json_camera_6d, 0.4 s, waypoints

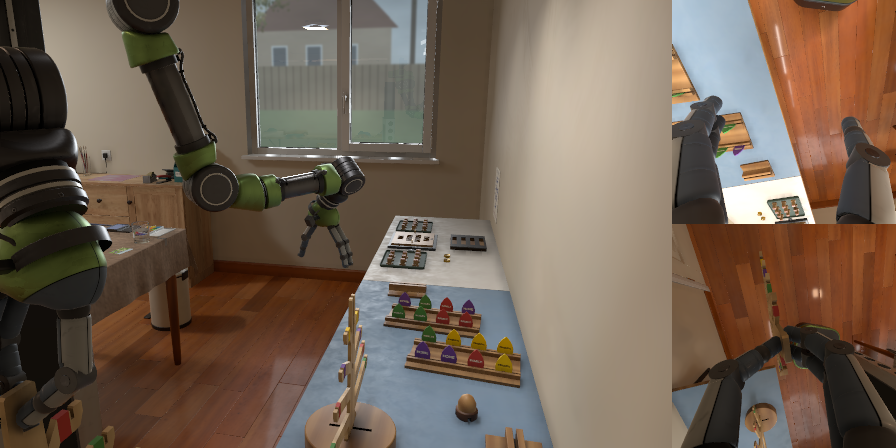R -239 138 383, -23 97 10, -94 -25 24, 0, tips 0 -9 144, 12 7 146, -12 8 146. L -32 87 1354, 0 97 24, -84 -13 53, 126, tips 0 75 145, 12 -74 147, -12 -74 147. Base. Camera 1404, 0 -97 -24
{"right": {"position": [-0.239, 0.138, 0.383], "rotation": [-0.255, 0.037, -0.966, -0.940, -0.246, 0.238], "gripper": 0.000, "thumb": [0.000, -0.009, 0.144], "index": [0.012, 0.007, 0.146], "middle": [-0.012, 0.008, 0.146]}, "left": {"position": [-0.032, 0.087, 1.354], "rotation": [-0.541, 0.202, -0.816, -0.841, -0.130, 0.525], "gripper": 0.126, "thumb": [0.000, 0.075, 0.145], "index": [0.012, -0.074, 0.147], "middle": [-0.012, -0.074, 0.147]}, "base": [0.000, 0.000, 0.000]}

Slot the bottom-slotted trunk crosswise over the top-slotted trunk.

{"right": {"position": [-0.151, 0.058, 0.507], "rotation": [0.232, 0.051, -0.971, -0.963, -0.130, -0.237], "gripper": 0.000, "thumb": [0.000, 0.019, 0.127], "index": [0.012, -0.020, 0.130], "middle": [-0.012, -0.018, 0.131]}, "left": {"position": [-0.032, 0.087, 1.354], "rotation": [-0.541, 0.201, -0.817, -0.841, -0.130, 0.525], "gripper": 0.126, "thumb": [0.000, 0.075, 0.145], "index": [0.012, -0.074, 0.147], "middle": [-0.012, -0.074, 0.147]}, "base": [0.000, 0.000, 0.000]}
